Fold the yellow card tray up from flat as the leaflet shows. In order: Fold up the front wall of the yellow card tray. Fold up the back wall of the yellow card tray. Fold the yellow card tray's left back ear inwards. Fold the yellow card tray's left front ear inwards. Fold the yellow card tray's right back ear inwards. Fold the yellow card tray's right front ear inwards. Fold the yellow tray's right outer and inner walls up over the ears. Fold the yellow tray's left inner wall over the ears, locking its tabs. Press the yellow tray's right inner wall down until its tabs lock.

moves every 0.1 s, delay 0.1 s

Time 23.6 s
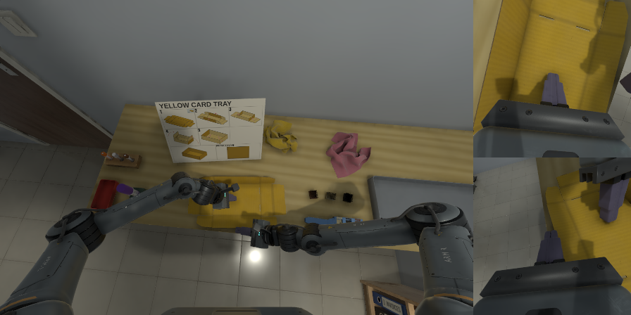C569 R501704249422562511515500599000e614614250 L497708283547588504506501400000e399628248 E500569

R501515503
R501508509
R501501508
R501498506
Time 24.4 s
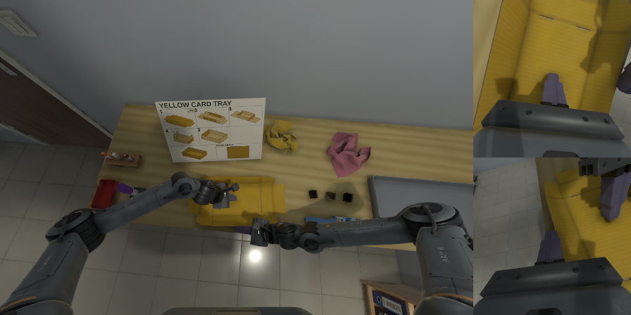C569 R501703252422562511514501599000e615613252 L497708283547588504506501400000e399628248 E500569

R500482526
R500486533
R500494533
R500503528
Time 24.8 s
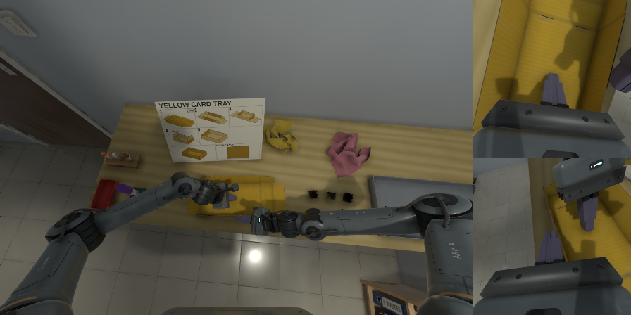C569 R501697264422562511514500599000e615607257 L497708283547588504506501400000e399628248 E500569

R500509524
R501513522
R501515519
R501515516
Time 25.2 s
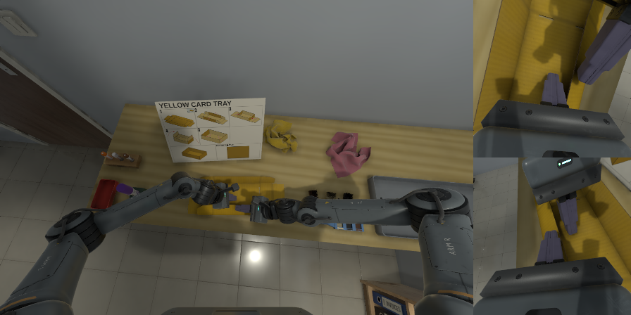C569 R501702273421561510514501599000e612608259 L497708283547588504506501400000e399627248 E500569

R501512513
L501505497499500500500
hold
hold
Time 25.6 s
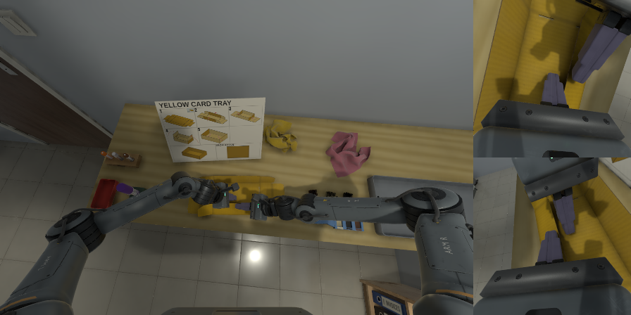C569 R501703274421560509513502599000e611609259 L497708283547588504506501400000e399627248 E500569

hold
hold
R502506509
R503504504
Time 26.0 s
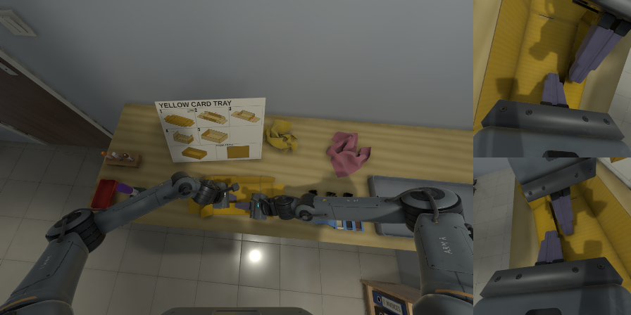C569 R501703275421560511514501599000e610609259 L497708283547588504506501400000e399628248 E500569

R505493483501499498500
R509481460500497498500e517487493
R527484447499496498500
R545494449500495498500
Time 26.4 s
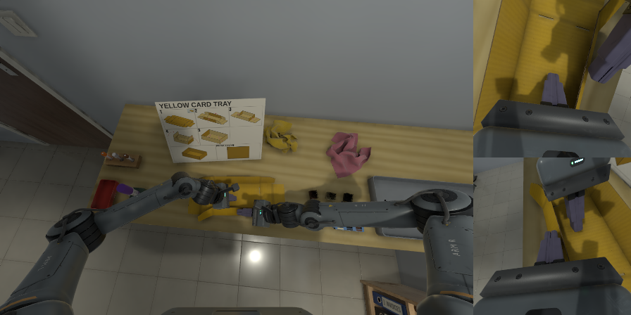C569 R504698265422562509511500599000e614607258 L497708283547588504506501400000e399628248 E500569

R561507462500495499500e537484464
R567517478500496499500e533484464
R559518489499495499500e522486475
R544514494499495499500e512489487
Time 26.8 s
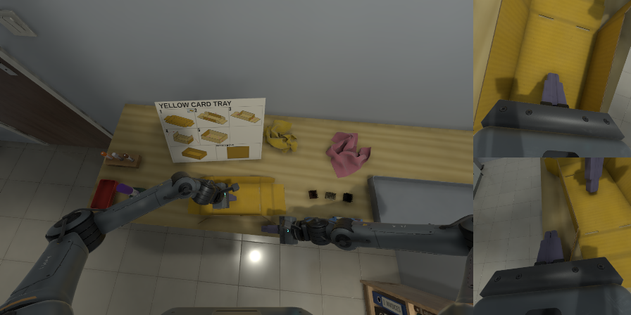C569 R533703250423564503503500600000e632597241 L497708283547588504506501400000e399627248 E500569

R524508498e505494495
hold
R500501500
hold
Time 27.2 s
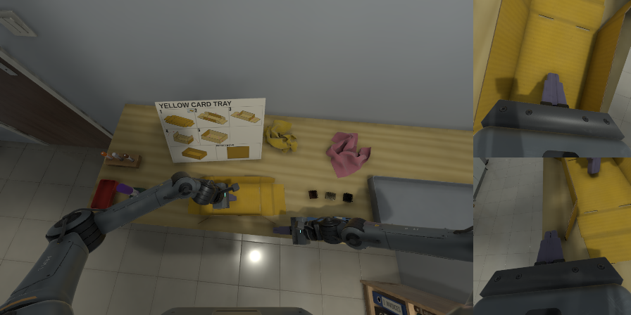C569 R539705250423564501501500600000e633596240 L497708283547588504506501400000e399628248 E500569

hold
hold
R501499527
R499499552
R493498551
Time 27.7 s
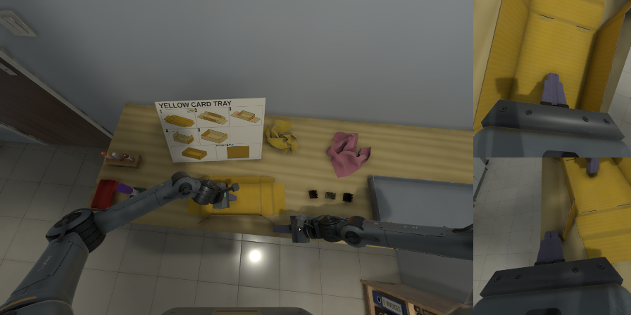C569 R539705258423564501501500600000e631596244 L497708283547588504506501400000e399628248 E500569

R485498534
R478498524
R472497521
R468500514
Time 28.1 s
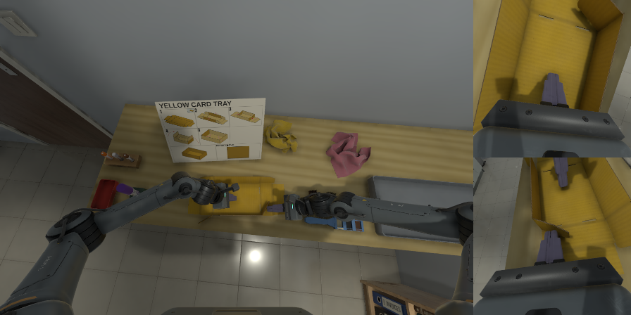C569 R531704273423564501501500600000e624598252 L497708283547588504506501400000e399628248 E500569

R465503504
R462505489e480513513
R464505478e483514508
R478503481
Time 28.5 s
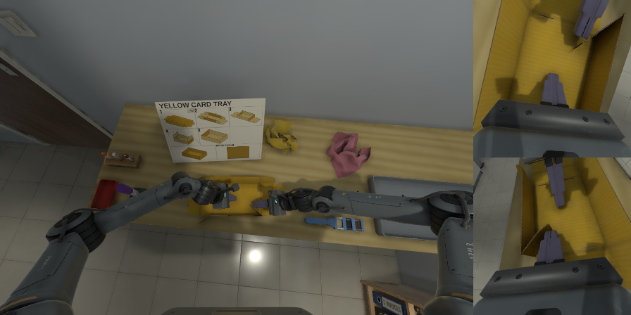C569 R517705274423564500501500600000e618603257 L497708283547588504506501400000e399628248 E500569

R497501492
R523497510
R544494521
R550489518500502499500
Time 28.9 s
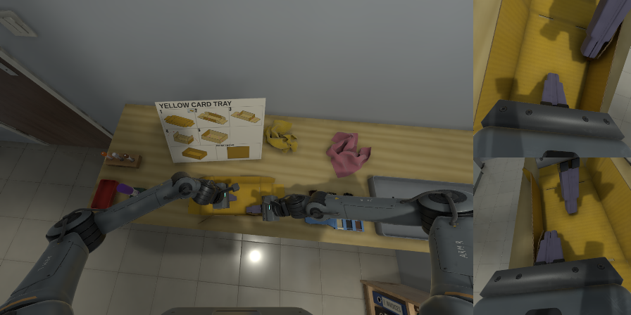C569 R517705273423564501501500600000e620601256 L497708283547588504506501400000e399628248 E500569

R545484510500504500500
R537479521500505500500
R529475541500506500500
R519480556500506500500
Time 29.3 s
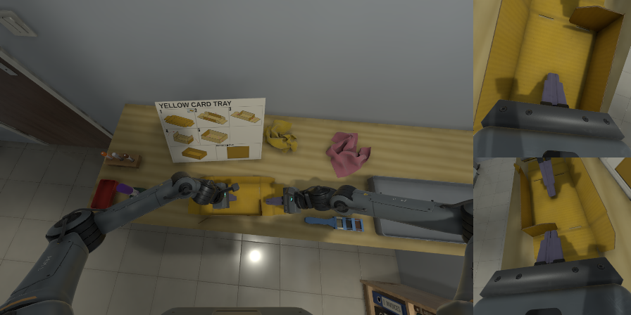C569 R536697283424564506508500600000e629591250 L497708283547588504506501400000e399628248 E500569

R510491560500506500500
R503505560500506500500
R501517553500506500500e474514524
R500528530500506500500
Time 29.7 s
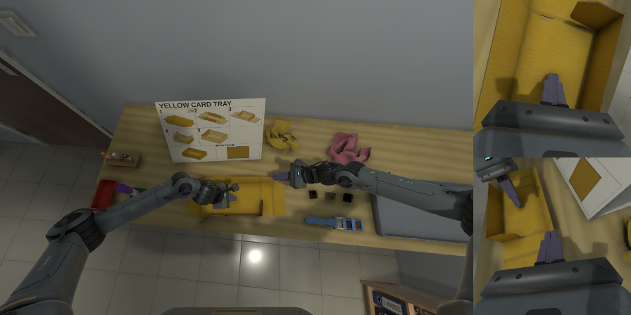C569 R540695309424564513517500599000e622594258 L497708283547588504506501400000e399628248 E500569

R500531504
R499521472500491500500
R497506453500480500500
R492498456500485499500
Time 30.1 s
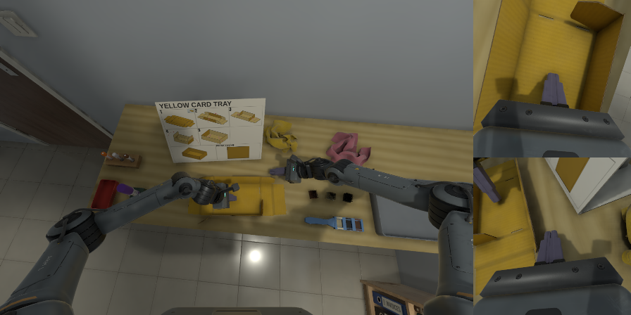C569 R539705307424564508510500599000e618598260 L497709283547588504506501400000e399628248 E500569

R485497465500494499500
R477496472
R472496478
R468499486
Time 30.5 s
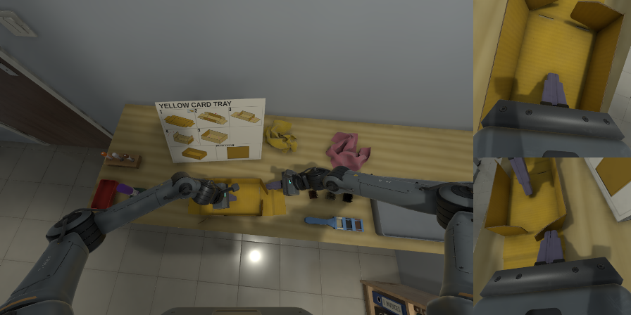C569 R531703292424565501501500600000e619597259 L497709283547588504506501400000e399628248 E500569

R464503494
R462507508
R464507519
R477504517
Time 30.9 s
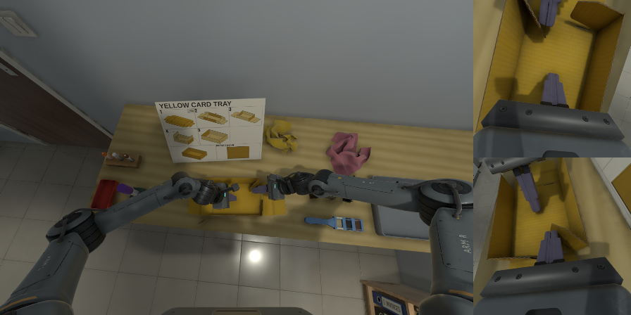C569 R515705293424564500501500600000e609603265 L497709283547588504506501400000e399628248 E500569

R497502505
R524497489
R542491478500500499540 L500501497
R536485483501500496540e529477488 L498485496500500496500
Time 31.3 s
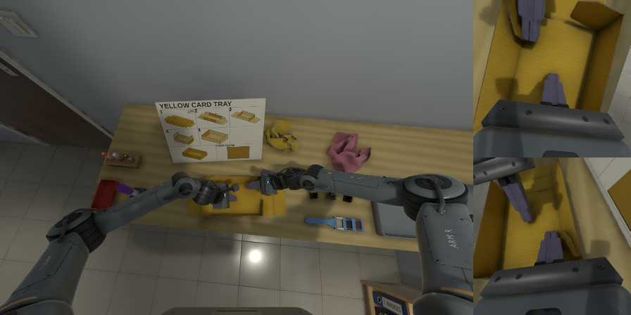C569 R518705293424565500501500600000e615600262 L497709283547588504506501400000e399628248 E500569

R518480495501500493540e517474498 L493466493500501491500
R504474505501500491540 L478462480500502490500
R497472508501500490540 L468471461500502490500
R485482506501500490540 L461485450500502490500
